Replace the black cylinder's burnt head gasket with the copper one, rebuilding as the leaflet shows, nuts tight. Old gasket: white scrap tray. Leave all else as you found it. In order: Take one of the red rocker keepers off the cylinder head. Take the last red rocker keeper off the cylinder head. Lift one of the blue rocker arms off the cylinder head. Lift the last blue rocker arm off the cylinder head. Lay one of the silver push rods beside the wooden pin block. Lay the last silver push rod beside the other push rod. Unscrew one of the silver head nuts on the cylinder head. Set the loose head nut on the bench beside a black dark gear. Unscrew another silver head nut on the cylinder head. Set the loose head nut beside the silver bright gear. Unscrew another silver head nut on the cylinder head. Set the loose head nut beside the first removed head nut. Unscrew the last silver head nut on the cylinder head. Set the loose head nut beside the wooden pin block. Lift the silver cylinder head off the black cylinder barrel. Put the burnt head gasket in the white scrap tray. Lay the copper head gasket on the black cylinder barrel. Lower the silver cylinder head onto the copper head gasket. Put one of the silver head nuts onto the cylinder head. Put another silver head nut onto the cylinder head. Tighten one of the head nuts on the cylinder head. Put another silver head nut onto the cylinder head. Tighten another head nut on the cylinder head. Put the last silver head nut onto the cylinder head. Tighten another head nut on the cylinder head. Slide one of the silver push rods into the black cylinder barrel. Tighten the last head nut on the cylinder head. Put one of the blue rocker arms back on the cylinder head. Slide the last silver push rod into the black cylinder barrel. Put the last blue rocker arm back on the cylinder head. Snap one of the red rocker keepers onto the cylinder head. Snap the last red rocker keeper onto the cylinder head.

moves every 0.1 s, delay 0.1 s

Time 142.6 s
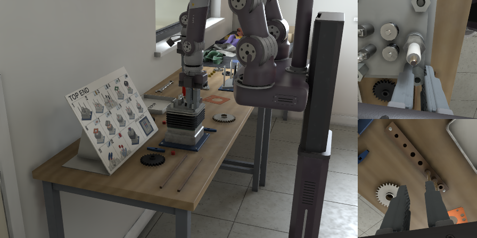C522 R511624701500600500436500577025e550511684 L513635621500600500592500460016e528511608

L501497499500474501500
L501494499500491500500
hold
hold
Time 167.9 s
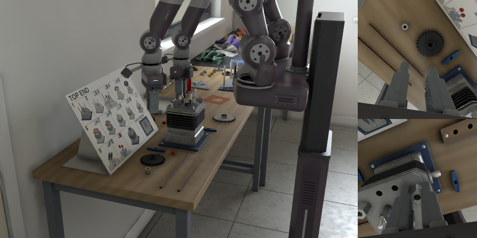C522 R502635649500600500541500591016e541521656 L478624579500600500470500595027e518509579

R500500502500467500500
hold
hold
R500500501500500500500
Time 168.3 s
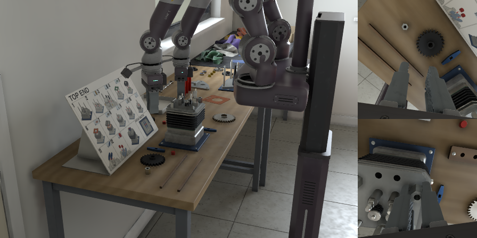C522 R502635649500600500502500600016e541521656 L478624579500600500470500595027e518509579

hold
R500500501500501500510
R500500501500505500508
R500500501500511500500
R501499501500529500500
R501499501500547500500
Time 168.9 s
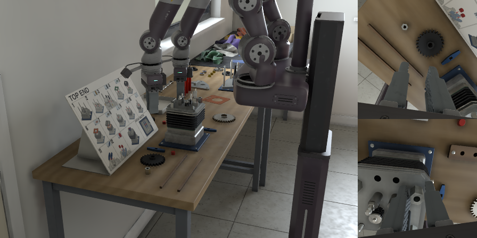C522 R502636649500600500509500600024e540521656 L478624579500600500470500595027e518509579

R501499500500555500500
R501499500500557500500
R501499501500557500500
R501499501501556500500
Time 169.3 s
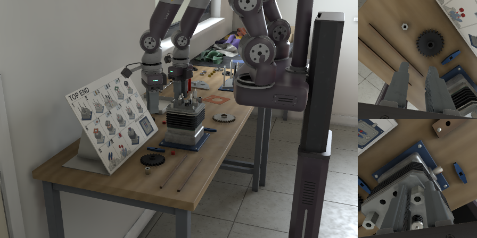C522 R502636649500600500577500564024e540521656 L478624579500600500470500595027e518509579

R502499500501556500500
R502499500500557500500
R501500501500557500500
R501500501500556500500
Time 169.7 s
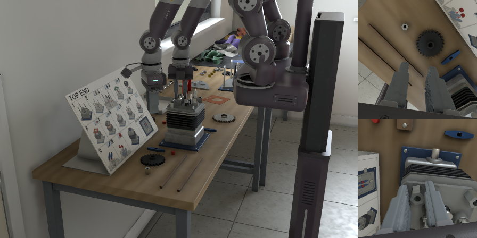C522 R502636649500600500599500484024e541521656 L478624579500600500470500595027e518509579

R501499500500556500500
R501499500500557500500
R501499501500557500500
R502499501500557500500
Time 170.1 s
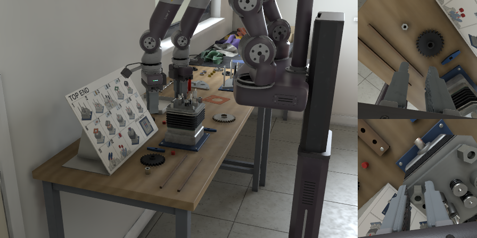C522 R502636649500600500552500415024e540521656 L478624579500600500470500595027e518509579

R502499500500556500500
R501499500500556500500
R501499501500557500500
R501500501500557500500
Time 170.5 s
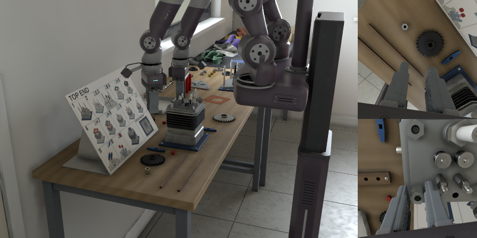C522 R502636649500600500469500405024e541521656 L478624579500600500470500595027e518509579

R501500500500556500500
R501499500500556500500
R502499501500557500500
R502499501500557500500
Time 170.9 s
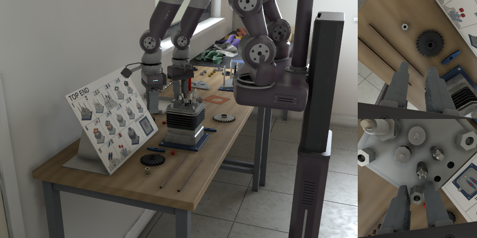C522 R502636649500600500408500461024e540521656 L478624579500600500470500595027e518509579

R501499501500557500500
R501499500501552500476
R501499500501528500500
R500499501500501501500
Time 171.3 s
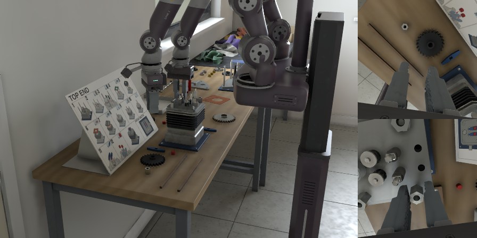C522 R502636649501600500410501543017e540521656 L478624579500600500470500595027e518509579

R500499501500473501500
R501499501500453500500
R501499500499445500500
R501499500499444500500
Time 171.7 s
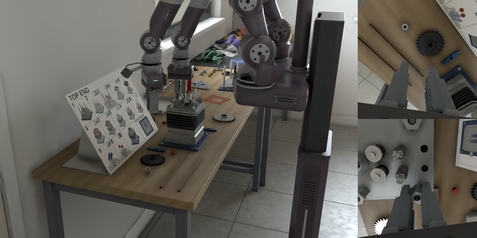C522 R502636649500600500401500513016e540521656 L478624579500600500470500595027e518509579

R501499500499445500500
R501499500499445500500
R501500501499444500500
R502500501499444500500
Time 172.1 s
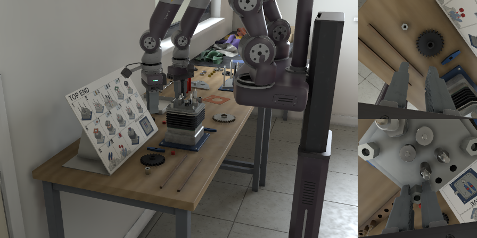C522 R502636649500600501425500434016e541521656 L478624579500600500470500595027e518509579

R502500501499445500500
R502500501500445500500
R502500501500444500500
R502500501500444499500
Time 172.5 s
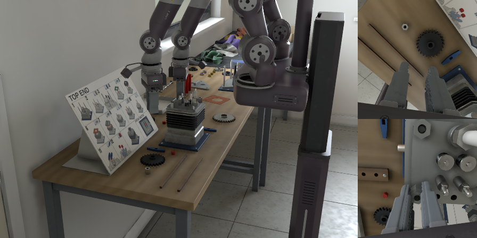C522 R502636649500600500499500400016e541521656 L478624579500600500470500595027e518509579

R502500501500444499500
R502500502500444500500
R502500502500444500500
R502500502500445499500
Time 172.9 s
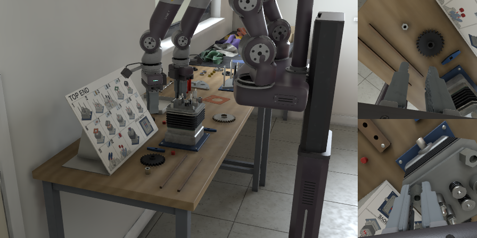C522 R502635649499600500575500434016e541521656 L478624579500600500470500595027e518509579

R501500502500445500500
R501500502500444500500
R501500502500444500500
R501500502500444500500
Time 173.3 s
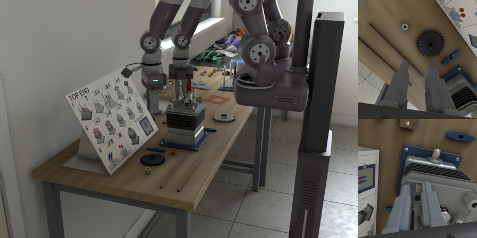C522 R502635649500600500599500512016e541521656 L478624579500600500470500595027e518509579

R501500502500444500500
R501500502500448500500
R501497502500468500500
R500495501500489500500
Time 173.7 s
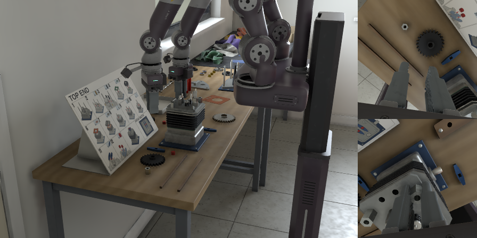C522 R502635649500600500559500581016e541521656 L478624579500600500470500595027e518509579

R500495501
hold
hold
hold
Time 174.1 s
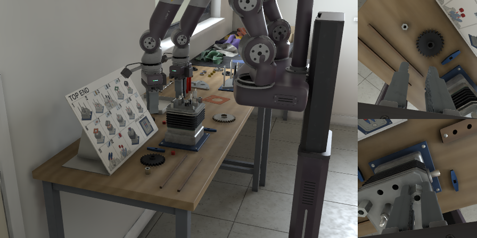C522 R502634649501600500550500586016e541520656 L478624579500600500470500595027e518509579

R503489505500499501500 L505498511500506500500
R506480510500498501500 L509497523500513500500
R516483525500497500500 L512496534500519501500
R525493537500496500500 L515495541500522501500
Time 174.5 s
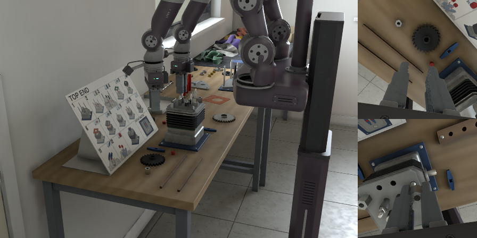C522 R503629652500600500548500587016e544517658 L480623585500600500483500598027e519509581

R528508541501496500500e504494520 L515494545500522500500e507497512
R529523538501496500500 L516495545500520499500e509498522
R528534530501496500500 L515498544501518500500e508500522
R528540524501496500500 L514502544501515500500e505502523
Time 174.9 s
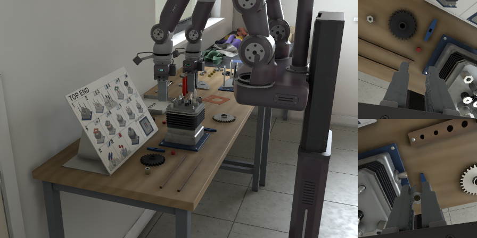C522 R516635668500600499543501590016e547514667 L487621605500600499514501599027e524507591

R527544518501496500500 L515507543501513500500e501506525
R526547514501496500500 L514510542501511500500
R520549509500497500500 L512510535501507499500
R514550505500498500500 L509509525501504499500
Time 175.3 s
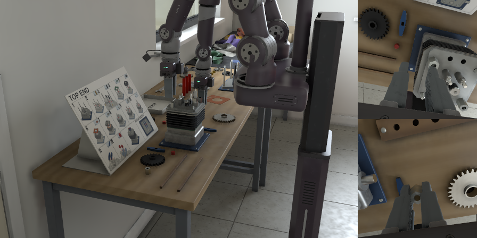C522 R527655675500600500537500593016e539527673 L493625623499600499532501595027e525509601

R509543502e507543502 L505505513501502500500e497504507
R505532500501499501500 L502501504
R504522499
R502515500e503516500 Le498500500
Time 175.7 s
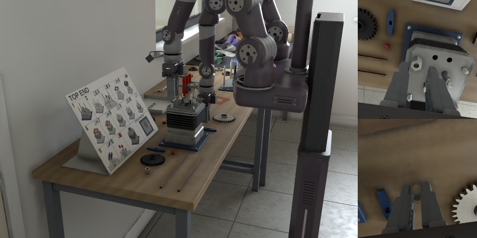C522 R530672676500600500535500594016e538545675 L494626628500600499535501594027e525511606

R501508500
hold
R500502500500500500500
hold
hold
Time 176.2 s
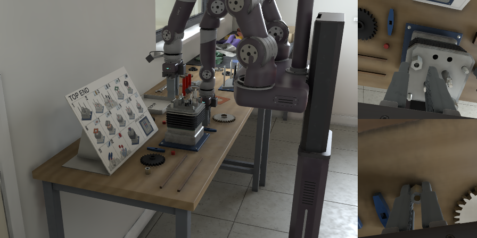C522 R530675676500600500535500594016e539549675 L494627628500600500535500594027e525511606

hold
hold
L500499499
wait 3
R500502500500500500511 L501508500500501500500
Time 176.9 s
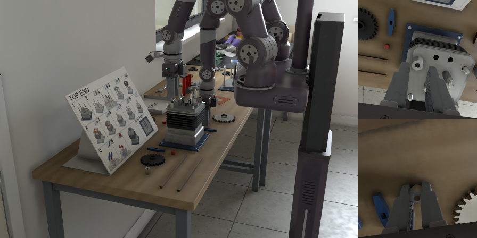C522 R530675676500600500535500594016e539549675 L494626628500600500535500594027e525511606

R500499500 L501516500
R500487500 L501516500500501500500
R500471501e505472500 L501512500e497504503
R500458504500503500500e509461503 L502510499e495508504
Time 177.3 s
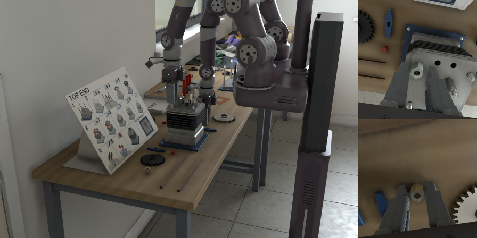C522 R529671677500600500535500594027e540547674 L494633628500600499536500593027e522514608

R498451509500506500500 L501507499
R494451518500510500500 L501504499
R492454525500516499500 L501501500500500500473
R492461527500530499500
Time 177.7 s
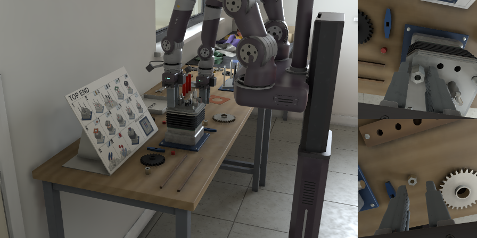C522 R528651683499600500546500589027e547529677 L494636628500600500536500593024e520516609

R493468525500543499500 L500499500500499500500
R494472521500550499500 L500499500500494500500
R495475517501553500500 L500499500500486501500
R497478513501553499500 L500499500500468501500
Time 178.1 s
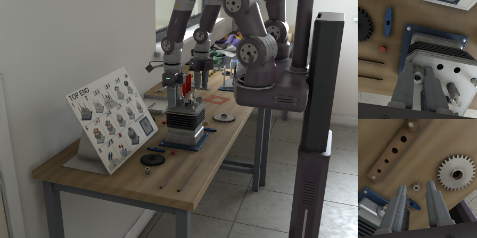C522 R525637693500600500591500542027e554519681 L494636628500600500530500595016e520517609

R498480510500553499500 L500499500500450501500
R499482506500553500500 L500499500500443501500
R500484504500553500500 L500499500500442501500
R500485502500553499500 L501499500499442501500
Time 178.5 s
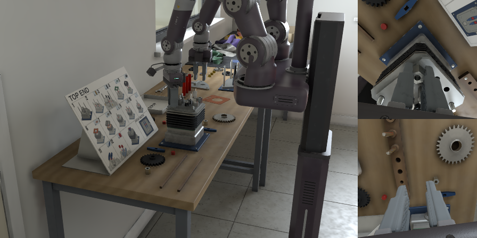C522 R524629697499600500593501464027e559514682 L494636628500600500459500591016e520517609

R500487500500553499500 L501499500499442501500
R500488499500553500500 L501499500499442500500
R500488498500554500500 L501499500500442500500
R500489497500554499500 L501499500499443500500
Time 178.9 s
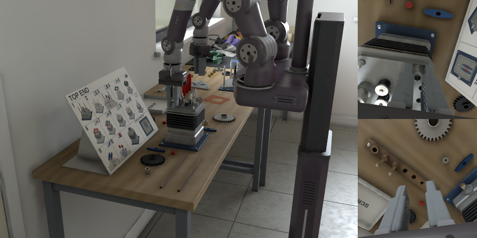C522 R523623697500600500538500408027e562511681 L494636628500600500404500526016e520516609

R500491496500553499500 L501499500499443500500
R500493495500553500500 L501499500499442500500
R500493494500553500500 L501499500500442500500
R500494493500553500500 L501500500500442500500
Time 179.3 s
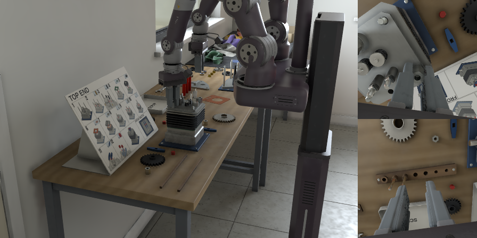C522 R523620695500600500459500409027e564509679 L494635628500600500418500443016e520517609

R500496493500553500500 L501500500499442500500
R500498492500553500500 L501500500499442500500
R499499492500553500500 L501500500499443500500
R499500491500553500500 L501500500499443500500
